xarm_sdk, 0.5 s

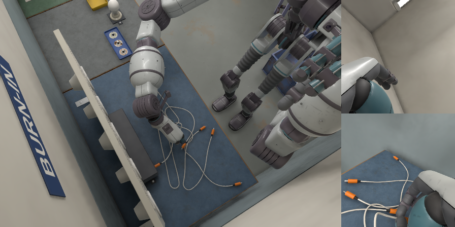R 671 52 861, -19 1 -98, 1 100 1, 0, tips 23 50 132, 27 68 135, 9 55 82. L 640 270 1645, 96 -6 -27, -27 2 -96, 119, tips 21 14 152, 30 -130 154, 6 -130 154. Base. Camera 912 284 2021, -23 -27 -94, -79 62 2
right.set_servo_cartesian([671.0, 52.4, 861.2, 179.6, -10.9, 179.5])
right.set_gripper_position(0)
right.move_thumb(22.9, 49.8, 132.5)
right.move_index(27.4, 67.9, 135.5)
right.move_middle(9.0, 55.4, 81.7)
left.set_servo_cartesian([640.5, 269.7, 1645.3, -105.4, 0.4, -93.6])
left.set_gripper_position(850)
left.move_thumb(21.4, 13.6, 151.9)
left.move_index(30.0, -129.7, 153.6)
left.move_middle(5.8, -130.2, 154.5)
base.move(0.0, 0.0, 0.0)

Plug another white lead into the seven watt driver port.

right.set_servo_cartesian([749.5, 56.1, 845.1, 179.6, -13.0, 160.5])
right.move_thumb(27.9, 70.3, 120.1)
right.move_index(32.4, 47.7, 122.6)
right.move_middle(9.0, 55.5, 80.8)
left.set_servo_cartesian([640.7, 269.8, 1644.9, -105.4, 0.4, -93.7])
left.move_thumb(21.4, 13.5, 151.9)
left.move_index(30.0, -129.6, 153.6)
left.move_middle(5.8, -130.1, 154.5)
base.move(0.1, 0.0, 0.0)
